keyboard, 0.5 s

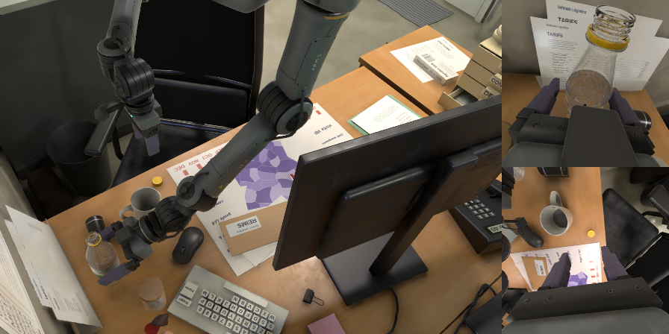R -212 818 705, 0 100 0, -59 0 81, 58. L -295 937 427, -81 41 -42, -46 0 89, 94. Base. Camera 1765, 5 79 61, 100 -7 0

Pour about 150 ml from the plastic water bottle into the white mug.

L> x40
